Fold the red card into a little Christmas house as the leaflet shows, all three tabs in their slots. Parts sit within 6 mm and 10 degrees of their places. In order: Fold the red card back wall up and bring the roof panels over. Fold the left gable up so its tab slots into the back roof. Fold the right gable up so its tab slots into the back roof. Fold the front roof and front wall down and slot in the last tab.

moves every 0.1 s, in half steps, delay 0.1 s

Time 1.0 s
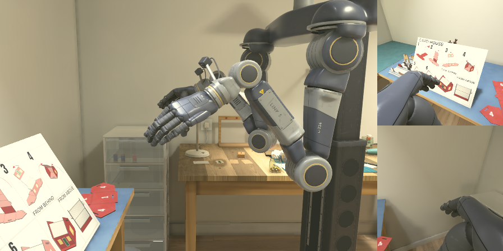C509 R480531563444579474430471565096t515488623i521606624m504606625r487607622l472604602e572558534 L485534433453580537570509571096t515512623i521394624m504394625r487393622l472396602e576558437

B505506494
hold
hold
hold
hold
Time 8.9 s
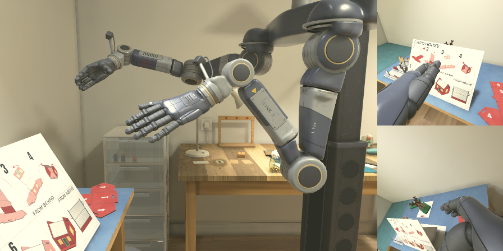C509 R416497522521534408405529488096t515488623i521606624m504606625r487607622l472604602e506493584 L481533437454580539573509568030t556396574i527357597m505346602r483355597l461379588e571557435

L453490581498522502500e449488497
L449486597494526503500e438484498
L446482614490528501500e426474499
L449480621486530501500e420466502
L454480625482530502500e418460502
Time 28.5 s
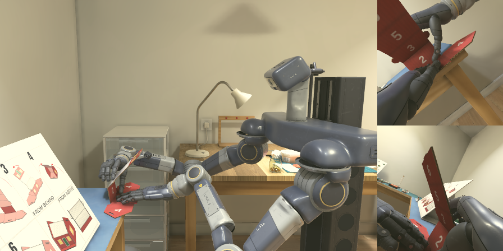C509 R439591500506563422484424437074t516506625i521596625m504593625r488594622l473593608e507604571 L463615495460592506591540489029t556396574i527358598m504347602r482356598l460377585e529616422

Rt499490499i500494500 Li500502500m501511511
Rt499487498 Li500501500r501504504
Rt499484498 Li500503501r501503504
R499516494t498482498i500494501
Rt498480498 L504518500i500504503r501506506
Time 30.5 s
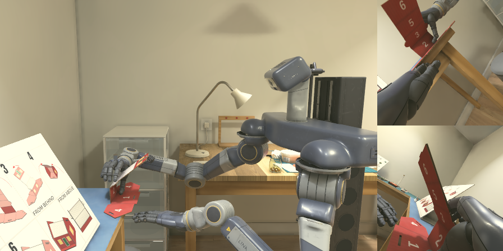C509 R439591500500562422489422438072t516506623i521593625m504593625r488594622l473594608e508606571 L476623465455589511575544451029t556396574i527357597m504347602r483355598l460377585e562628396

L481474490498514502500
Ri500499500 L484476481494524503500
L482480476494530503500
L479482474496534502500
L477484474496534502500
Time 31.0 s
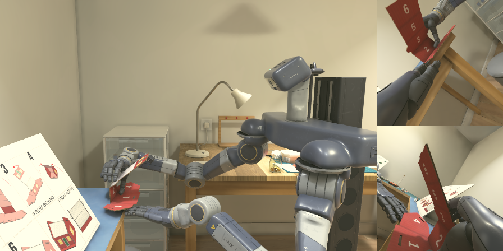C509 R439591499500562422489422438073t516506623i521594625m504593625r488594622l473594607e508606571 L470617461457588517562543435029t556396574i527357597m506348603r483355598l460377585e556616384

L476482476496534500500m498498498
L476476478498532498500m497498498
L475478486500528496500m496497497
L475484492500522496500
Rt497484498i500500501 L474494496502510500500e476484504
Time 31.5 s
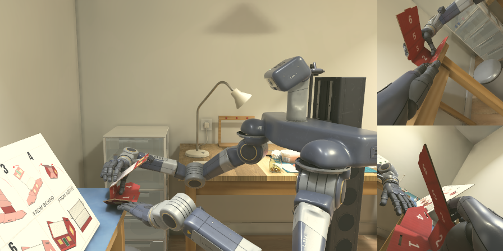C509 R439591499500562422489422438073t516506623i521594625m504593625r488594622l473594607e509606571 L464612456464590526540540418029t556396574i527357597m504348603r483355598l460377585e548605380

L472504497m499497496
L472500499m499498497
L472486503500500498500m500497496
Ri500498500 L479476510497502494500m500498497
L489470515497502492500
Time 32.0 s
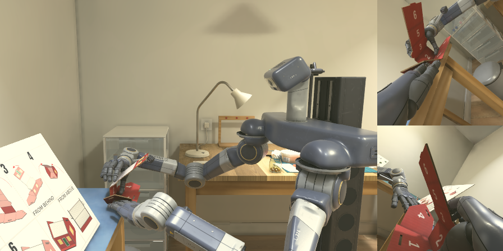C509 R439591500500563422489422438073t516507623i521595626m504593625r488594622l473594607e509606571 L456611456466590527538540417029t556396574i527357597m503347602r483355598l460377585e542600382

L498472518499500494500m500498498
L502480516500498496500
L503488510m501498497
Ri501498500 L502496504500500498500m501498497
Lm502498498
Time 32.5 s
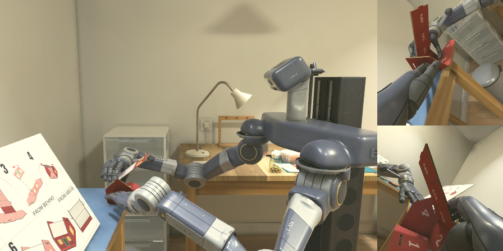C509 R439591499500563422489422438072t516506623i521594626m504593625r488594622l473594607e508606571 L456605459470592526540537416029t556396574i527357597m503346601r483355598l460377585e538596383

hold
Lm502499499
Ri500498500 Lm502498497
L500500502m502498498
L498502502
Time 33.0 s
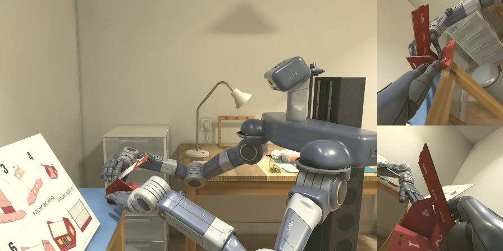C509 R439591499500563422489423438072t516506623i521594625m504593625r488594622l473594607e508606571 L456605459471592526541537416030t556396574i527357597m504345600r483355598l460377585e538596383

Lm501499498
L500500502m501500500
Lm501500499
hold
Ri500497500 Lm500500499
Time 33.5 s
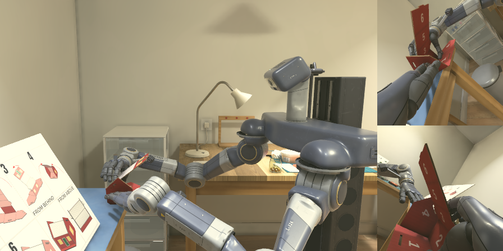C509 R439591499500563422489423438072t516506623i521594625m504593625r488594622l473594607e508606571 L455605460470592527540537416029t556396574i527357597m505346602r483355598l460377585e538596383

Lm500498497
Lm500497495
Lm499497496
R500512500 L500498502
R500510500500500498500 L501496506498502500500m499498498
R500508500500500496500i500498501 L501496508m500497496
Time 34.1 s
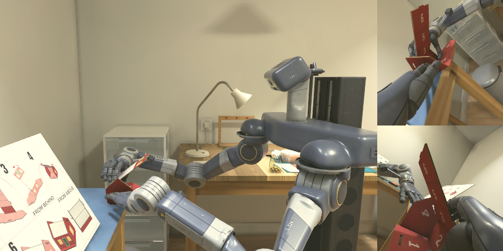C509 R439591499501563422488423438073t516506623i521593625m504593625r488594622l473594607e508605571 L455605460471592526540537416029t556396574i526357597m504348604r483355598l460377585e537596383

R500508500t497484497 L501496510500502498500m500499498
L501496510m501499498
L501496510
Rt498485498 L501496508
R502512502500498502500i501499500 L501496508
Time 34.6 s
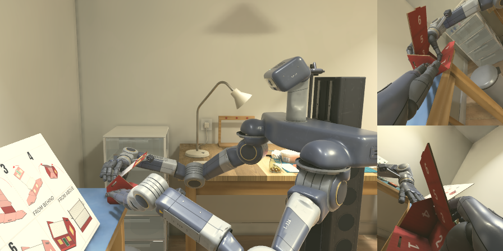C509 R439591499501562422487423438074t516505622i521593626m504593625r488594622l473594607e508605571 L455604462472592527540536416029t556396574i527357597m504348603r483355598l460377585e536595384

L501498508m501498498
R502510500502500502500 L501498510i500499499
L501498512
L501498512m500498497
R500510500500498498500 L501498512i500498498
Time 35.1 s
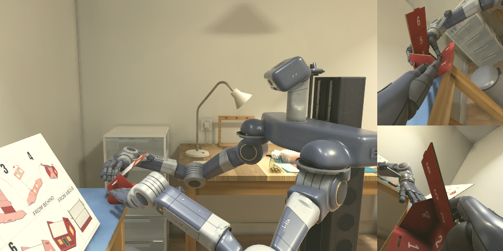C509 R439591499501563422488423438075t516504622i521593625m504593625r488594622l473594607e508605571 L455604464471592527540537416028t556396574i526358598m504348604r483355598l460377585e535595385

Lm500497496
L500502500e498492498
L499502492
L500504484i501498498
L502506478i501500500
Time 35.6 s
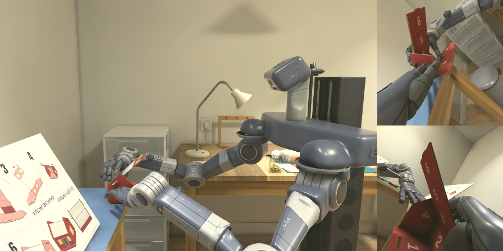C509 R439591500502563422488423438075t516503622i521593625m504593625r488594622l473594607e508605571 L455604463472592527539537416031t556396574i527355596m504346600r483355598l460377585e536594384

L500504484i500501501m500501501
L501500494m500501502
Ri500500501
hold
Ri500501500
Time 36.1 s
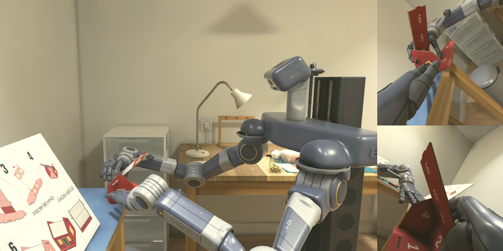C509 R439591500502563422488423438075t516503622i521594626m504593625r488594622l473594607e508605571 L456605461472592527539536416030t556396574i527356597m504346602r483355598l460377585e537595383

Rt499486498i500500499 L520500498502492498500
L544500498504480496500
L561500504503470494500
L568500516501466494500e535496471
L569504530501464494500
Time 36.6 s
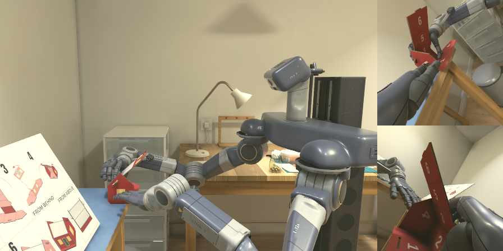C509 R439591500502563422488423437075t516503622i521594625m504593625r488594622l473594607e508605571 L467605462470593522557536426030t556396574i527356597m504346602r483355598l460377585e545596377

L568506542502464496500
L565508548500464496500
Rt500486498 L561506549500464496500
L547506554500462498500
L534508561502462500500
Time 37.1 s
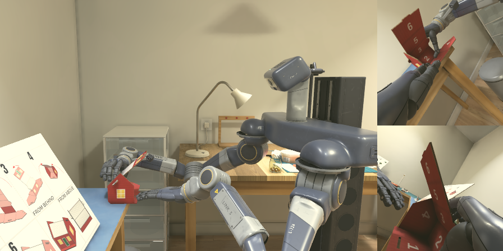C509 R439591500502563422488423437076t516503622i521594625m504593625r488594622l473594607e508605571 L484607474467594512580534451030t556396574i527356597m504346602r483355598l460377585e538599384

L519508571504464502500e422502594
L505510578504464504500e422494610
L496512581504464504500e431492621
L489510579504464504500e447494623
Rt500486498 L472508567504466502500e464492608
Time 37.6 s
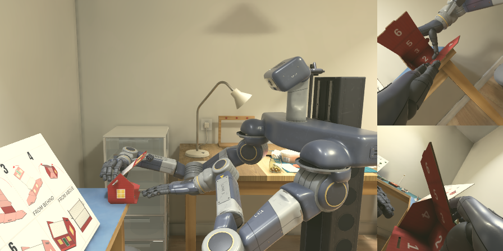C509 R439591500502563422488423437075t516503622i521594625m504593625r488594622l473594607e508605571 L485610495462593503591538483030t556396574i527356597m504346602r483355598l460377585e519599415

L449508555504472500500e478488584
L433508536502480498500e487488553
L431508519502488498500e492490527
Rt501486498 L448518505502494500500
L468528499502498498500
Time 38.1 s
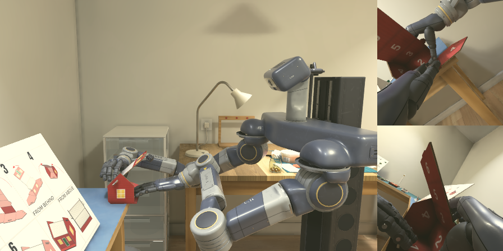C509 R439591500502563422488423438075t516504622i521594625m504593625r488594622l473594607e508605571 L469613504464593498593536500030t556396574i527356597m504346602r483355598l460377585e516596429

R504510498 L486532497
R504508500 L498532496500502496500i500501501m500501500r499500499
R505498506498500502500 L500530496m500502502r499501501
R505486514498502504500 L500526498m500504505r500503503l500499500
R504482538499504506500e512496523 Lm501506508r500503504
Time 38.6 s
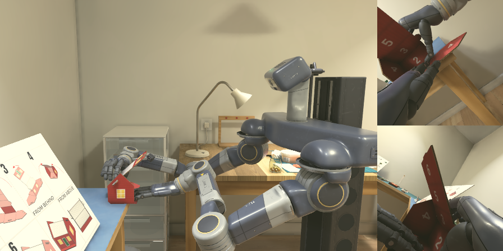C509 R440589501500563422489422438083t517496622i521594625m504593625r488594622l473594607e509605572 L468617504461592498592539500034t556396574i527352591m504342596r482351592l460375583e517599428

R504480564497506506500t501493498e519494532 Lm501507509r500504505l500502502
R507482578499512508500t499502501 Li501505507m501506507r500506507l500501502
R512486581499520508500t498509503 Li501506507m501507508r500505506
R517488575499528508500t498510504 Li501507508m501507509r500505506l501503503
R522486566501532506500 Lm501507508r500505506l501503504
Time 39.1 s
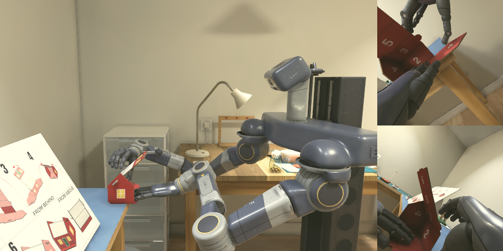C509 R442585521483561422485421441082t516497623i521594625m504593625r488594622l473594607e519609581 L467617504460592498592540500033t556396574i526353592m504343597r482352593l460376583e517599428

R521488552501530506500e557526527 Li501508509m501508509r500505507
R516492537500522504500t500501500 Lm501509511r500506507l501503503
R508496519500512502500 Lm501508510r500507509l501503503
Li501508509m502510511r500508508
Li501508509m502511511r500508508
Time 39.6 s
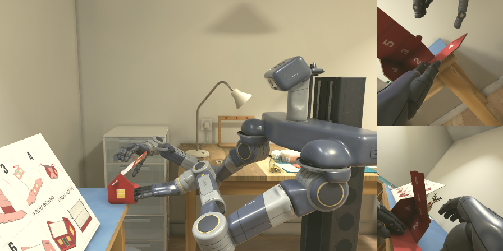C509 R444583530468560427477420444078t515500624i521594625m504593625r488594622l473594607e529613585 L467616504459591498591541500032t556396574i527355594m504344599r482353596l460377585e517598428

Li501508509m501511511
Li500509509
Li500509510m501511511
R500500500 Lr500507508l500501501
Li500509510m501511511
Lm501511511
Lm501511512
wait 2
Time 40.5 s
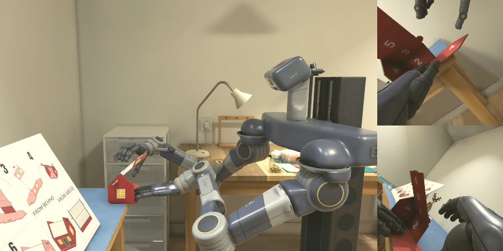C509 R444583531468560427478420444078t515500624i521594625m504593625r488594622l473594607e528613585 L467616504459591499591541500030t556396574i527356596m504346601r482355597l460378586e517598428

Lr500507507
Rt500497500i499503500m500489498r500496500 Li500509509m501511511
Rt500493500i497507500m500468487r500476495l501487503 Ll499500500
Rt500490499i495509499m501454464r501453475l505458495
Rt500491499i495508499m502464458r502453452l506446471 Li500509509l500499500
Rm502483468r504473456l504462450 Lm501511511l500499499
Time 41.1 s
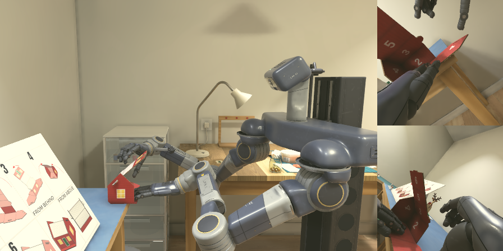C509 R444583531468560427478420444070t515492624i517602625m505552601r486556607l475562610e528613585 L467616504459591499591541500030t556396574i527356597m504346601r482355597l460378586e517598428

Rm501496486r502493471l501490461
Rm500498493r500499492l500501482 Li500510509
Rm500500495r500500495l501501494
Rr500500497l501500496 Lm501512511
Rr500500498 Li500510510
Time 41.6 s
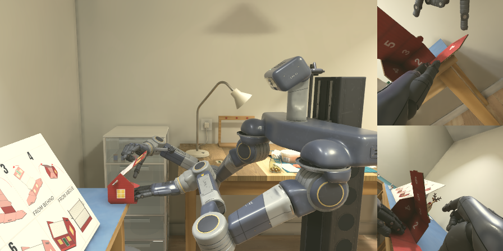C509 R444583531468560427478420444071t515488623i515605624m506543575r490540568l479538561e528613585 L467616504459591499591541500030t556396574i527357596m504346601r482355598l460377585e517598428

Rr500500499 Li500511511
L506528497
Li500510510m501512512
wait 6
Lr500506506
Li499510510
hold
hold
hold
hold
R506504501498502496500t500503501i500497501 Lm501513513
R514508503497504490500i500494502 Lr500505506
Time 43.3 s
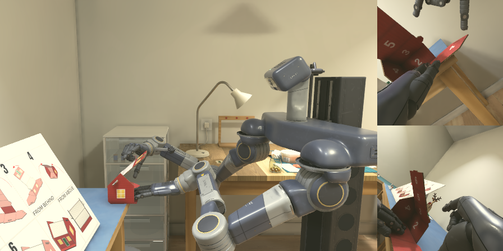C509 R445584531468560427476420445071t515489623i515605624m506544574r490540566l479539560e529614585 L467616504459591499591541500030t556396574i527357597m504346601r482355597l460377585e517598428

R520510504497504488500t500504501
R523512506497504486500t500505501i500494501
R523512506497506486500i500497500
R525510506495506486500t500507501i500494501m500500499r500500499
R525510506495504486500t500502500i500499500m501500500r500501500 Li500510511r500505505
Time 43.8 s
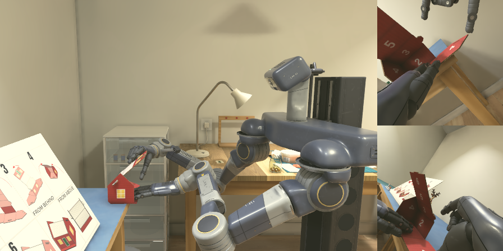C509 R451587532472561426464422450059t515496625i515596626m506544574r490540566l479539559e536618585 L467616504459591499591541500030t556396574i527357597m504346602r482355598l460377585e517598428

R523512506497504486500t500503500i500497500m500500501e527510506
R522512504497506486500t500502499m500500501e529508505
R522510504495506486500i500498499 Li500509510
R523510506495504486500t500503499i500497499 Li500510510
R523512506497504486500t500505500i500497500 Li500509510
